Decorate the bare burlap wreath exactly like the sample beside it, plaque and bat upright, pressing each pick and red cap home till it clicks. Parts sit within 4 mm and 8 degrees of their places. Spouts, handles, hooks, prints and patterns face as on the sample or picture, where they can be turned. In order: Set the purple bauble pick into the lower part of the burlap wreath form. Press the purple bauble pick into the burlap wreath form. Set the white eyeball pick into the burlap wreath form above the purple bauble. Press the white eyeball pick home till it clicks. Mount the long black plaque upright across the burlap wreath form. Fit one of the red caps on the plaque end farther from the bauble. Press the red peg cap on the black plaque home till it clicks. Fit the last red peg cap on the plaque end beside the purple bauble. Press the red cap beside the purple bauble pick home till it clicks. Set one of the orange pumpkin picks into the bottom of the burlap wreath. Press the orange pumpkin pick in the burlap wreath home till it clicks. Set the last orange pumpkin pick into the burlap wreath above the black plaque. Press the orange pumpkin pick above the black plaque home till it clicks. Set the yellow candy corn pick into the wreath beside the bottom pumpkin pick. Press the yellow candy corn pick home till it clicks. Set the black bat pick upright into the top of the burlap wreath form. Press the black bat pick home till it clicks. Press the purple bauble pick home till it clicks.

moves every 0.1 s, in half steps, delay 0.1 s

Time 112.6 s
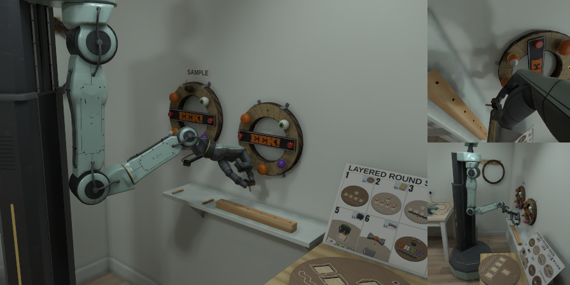C514 R531613585560573469568473568009t519536648i521575650m508554577r486550569e410602534

R499446506523506471500t501510498i501491498m500500499r500501499
R501446506523506471500
R501448506525506471500
R501446506525506471500
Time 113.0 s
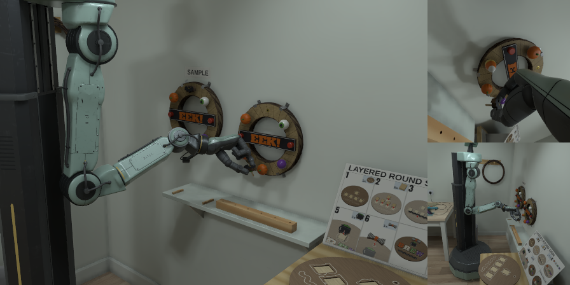C514 R531599587576562480561444556009t519537648i521575650m508554576r486551568e404601528

R501446506525506471500
R501446506525504471500
R503446508525502471500
R503444506527500471500
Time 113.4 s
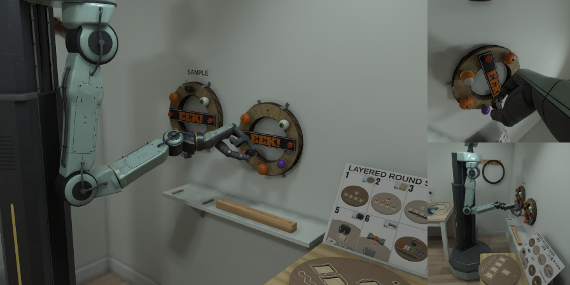C514 R532588588586550487550425544009t519537649i521575650m508554576r486551568e402601527

R502444504527498473500
R504446502525496475500
R506446501525494475500
R508448501525494477500
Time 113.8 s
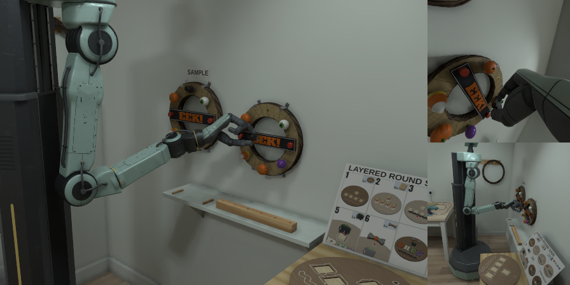C514 R533575589594534497533410528009t519537649i521575650m508554576r486551568e402601527

R508450501526492479500
R508454501524490479500t502508498i501492498
R508458503522490479500t501505499i500496499
R508462503520490480500t501504499i500497499m500500502r500500501
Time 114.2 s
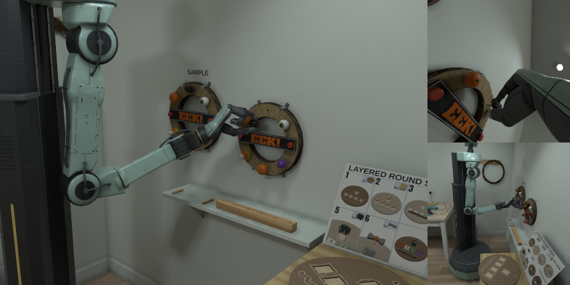C514 R535564590598518508516402512009t519537649i521575650m508554576r486551568e404601529

R510468503516488480500m500499503r500499502
R513474505514490482500m500499503r500499503
R513482507510492487500m500500502
R511490511505494493500
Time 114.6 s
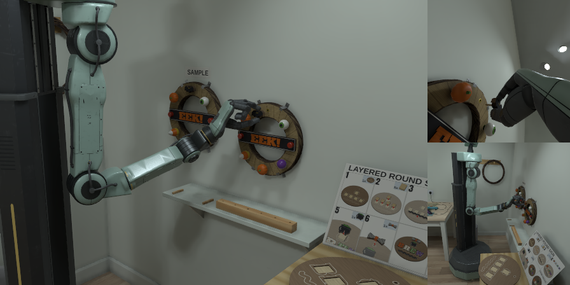C514 R537556591599502517502400501009t520536649i521576650m508553579r486550570e408602533

R512496513
R507498509
hold
R500500500
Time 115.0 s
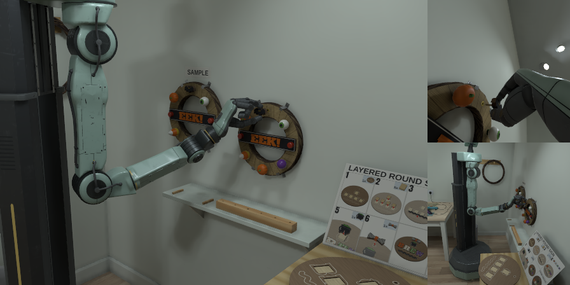C514 R539555594598500519500400500009t520536649i521576650m508553580r486550571e411602535

hold
R500500500502500500500
R502498504509500507500
R505496509514498512500i501495499m500500501r500500501
R507496511509498509500
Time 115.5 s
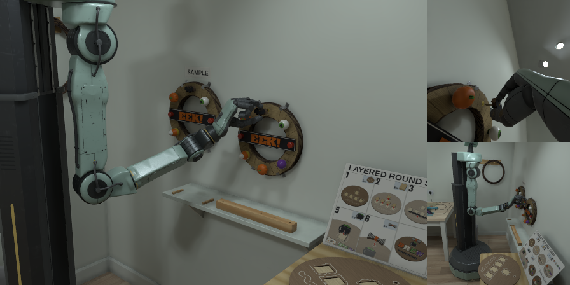C514 R539555594598503519504400495009t520536649i521576650m508553580r486550571e412602535

R509498511502500504500
R514500516
R517500520
R516500518
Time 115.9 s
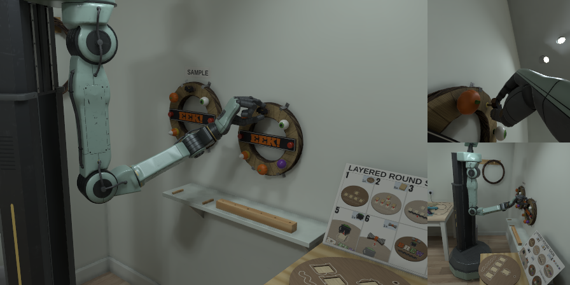C514 R542555597598505520507400493009t520536649i521576650m508553580r486550572e415602537

R512500513
R505500507
hold
R500500500
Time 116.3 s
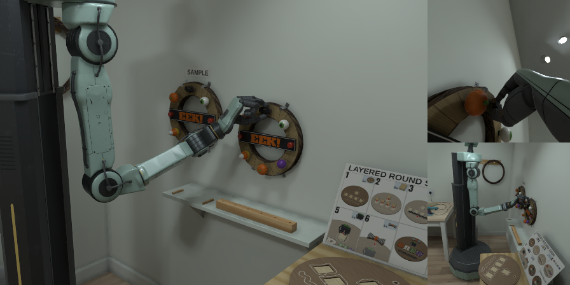C514 R544555600598505519507400493009t520536649i521576650m508553580r486550572e418602539

hold
Rt501503499i500497499
Rt500501500i500499500
Rt500499500i500501500
hold
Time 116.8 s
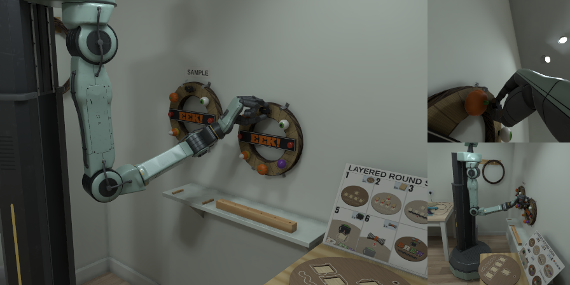C514 R544555600598505520507400493010t519535649i521577650m509553580r486550572e418602539

Rt500499500i500501500
Rt500499500i500501500
Rt500497500i499503500
Rt500495500i499505500m500500502r500499502
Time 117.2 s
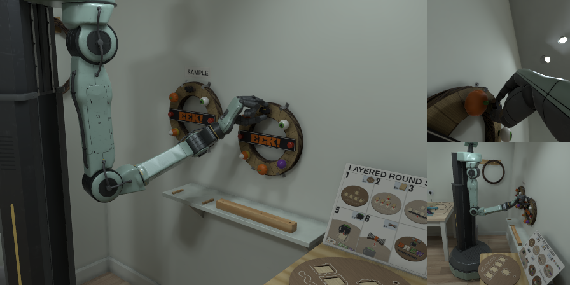C514 R544555600598505520507400493012t519534649i521578650m508553580r486550572e418602539

Rm500498504r500499505
Rm500498505r500499506
Rm500499504
Rr500499503
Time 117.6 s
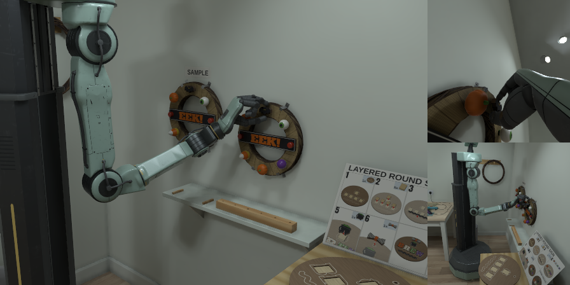C514 R544555600598505520507400493018t519530649i520583650m509551585r486549577e418602539

R500500498m499500503
R495500493
R488500487m500501502
R484504484
R482510484m500501501
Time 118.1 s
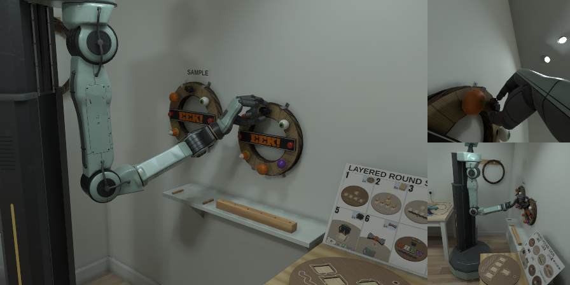C514 R542555598598505520507400493019t519530649i520583650m508552589r486548579e415602537

R489508489
hold
hold
hold
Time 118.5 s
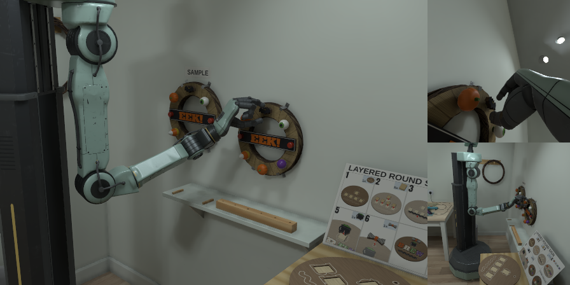C514 R540557596598505520507400493019t519530649i520583650m508552589r486548580e413602536

R496512500
R492522499
R494524501
R501520506
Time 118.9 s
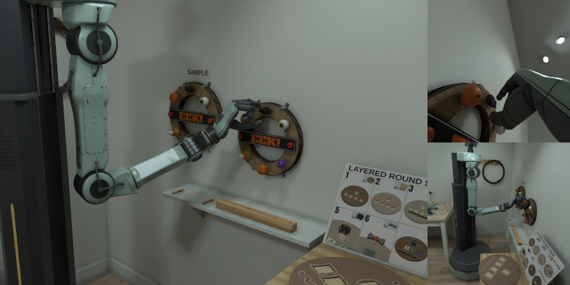C514 R540559596598505520507400493019t519530649i520583650m508552589r486548580e412602535

R507512511
R514504512
R516502512
R518504512
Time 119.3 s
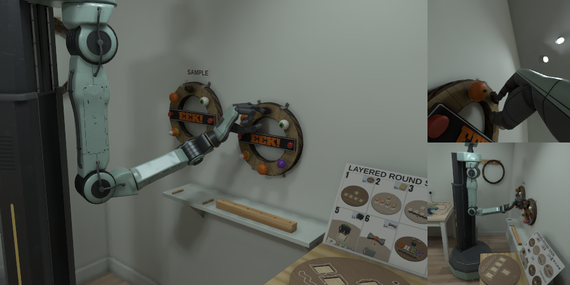C514 R541562598598505519506400493019t519530649i520583650m508552589r486548580e414602536

hold
hold
R502506500t500498500i499504500
R488504487t500495500i499508500
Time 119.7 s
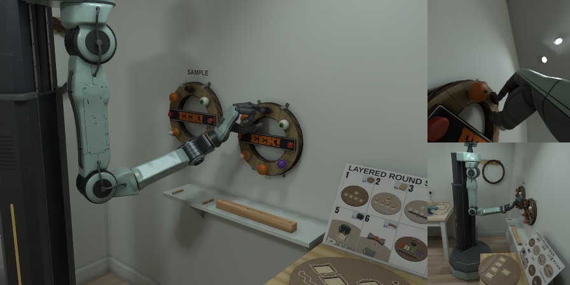C514 R541561598598503519505400492018t519530649i520582650m508552589r486548580e415602537

R474496471t500492500i499510500
R463488460t500490500i500510500
R461484456t500489500i500509500
R463484458t500489500i500509500
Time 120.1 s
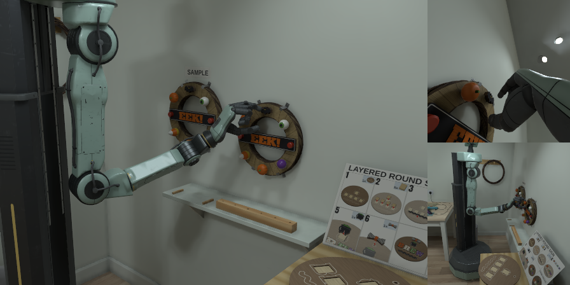C514 R536561593598505520507400493032t519522649i519593650m508552589r486548580e408602532

R467484462t500489500i500510500
R474486469t500489500i500510500
R486492484t500489500i500510500
R495498495t500489500i500510500
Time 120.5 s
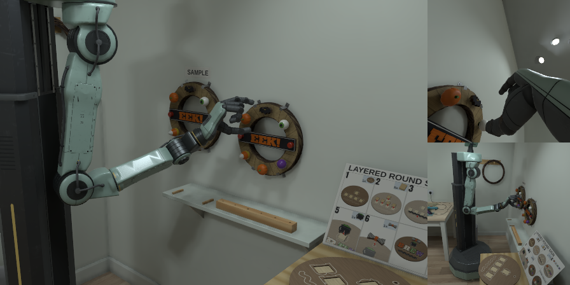C514 R528557584598506520507400493055t519506649i519607650m508552589r486548580e399600527

Rt500489500i500511500
Rt501489499i501510499
Rt501491498i501508498
Rt500495499
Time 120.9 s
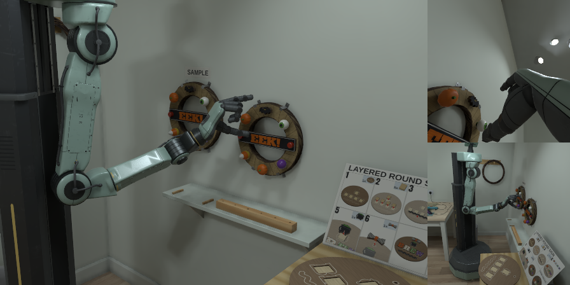C514 R528557584598505520507400493075t519492649i519621650m508552589r486548580e398600527

hold
Rt500499500
hold
hold
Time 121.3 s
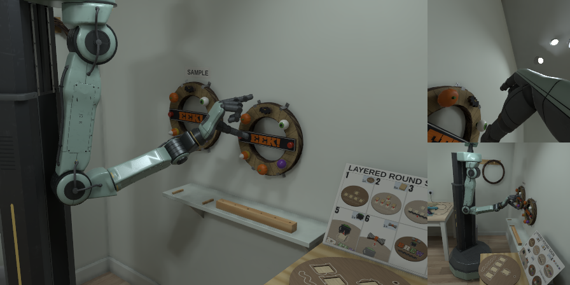C514 R528557584598505520507400493080t519487647i520620650m508552589r486548580e399600527

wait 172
R510520499502500504500t500507501i499498500
R520542496505500505500t500511501i499495500
R527562493507500507500t500512501i500493500
R531574492507500509500t500511500i500496498
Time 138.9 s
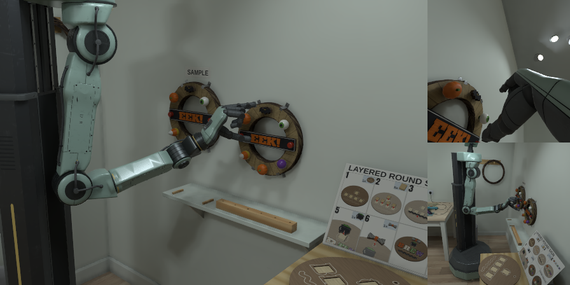C514 R531563583598507520509401491067t520496649i519613652m508552589r486548580e399600528

R535582492509500509500t500511500i500497498
R537588492509500511500t500511500i500496499
R539592491510502513500t500511500i500493500
R539592489510502513500t500511500i500490500
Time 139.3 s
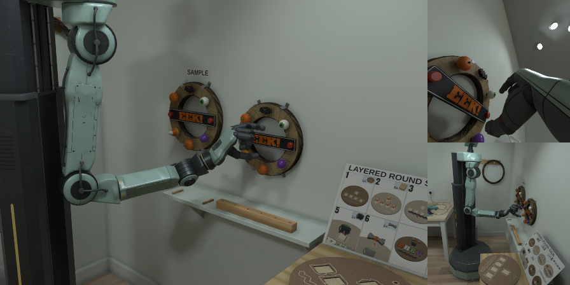C514 R539582582597513521516403484051t520510649i520607650m508552589r486548580e403601530

R537586490509500511500t500510500i500490500
R533578490507500511500t500509500i500490500
R527564493505500509500t500509500i500490500
R522550495503500508500t500502500i500489500
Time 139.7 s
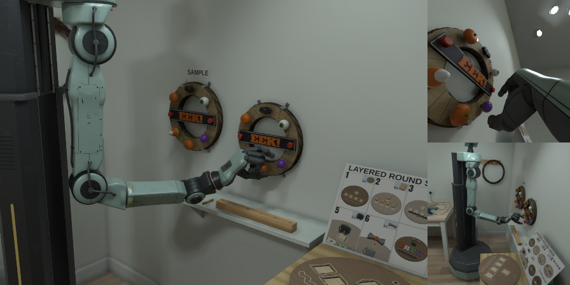C514 R547601580596519522524406478031t520523649i520594650m508552589r486548580e409602534

R512526497t500502500i500495500
R504508498500502502500t500499500i500499500
R500500500t500504499i500496499m500500499r500500499
Rt500501500i500498500m500500501r500500501
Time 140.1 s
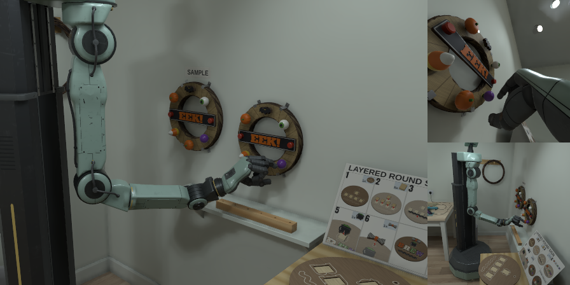C514 R549606579595521522526406476026t519525649i520587650m508552589r486548579e411602535

Rt500501500m500500501r500500501
R505498507
R508498513500498500500t500503500i500497500m500501500r500500499
R512500517t500501500i500499500
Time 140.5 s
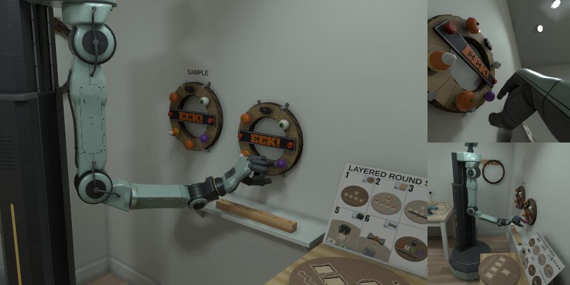C514 R550605581595521522526406476022t520527649i520585650m508552590r486548580e413602536

R514502514
R518502514t500499500
R522500517r500500501
R520502518i500502501
